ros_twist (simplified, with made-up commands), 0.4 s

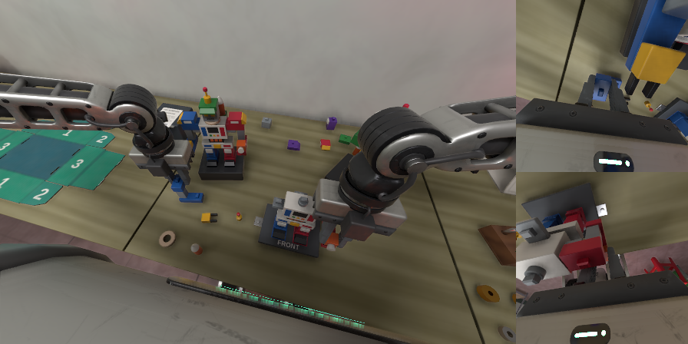R 234 -101 116, -21 0 -98, -4 -100 0, 21. L 319 267 73, 0 0 -100, 18 -98 0, 25. Base. Head 12 54. Camera 112 16 456, 58 12 -81, 21 -98 0

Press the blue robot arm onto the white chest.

right_twist: {linear: {x: 0.000, y: -0.001, z: 0.013}, angular: {x: 0.00, y: 0.00, z: 0.00}}
right_gripper: {position: 0.000}
left_twist: {linear: {x: -0.002, y: 0.000, z: 0.082}, angular: {x: 0.00, y: 0.00, z: 0.00}}
left_gripper: {position: 0.001}
cmd_vel: {linear: {x: 0.000, y: 0.000}, angular: {z: 0.000}}
head: {pan: 0.00, tilt: 0.00}
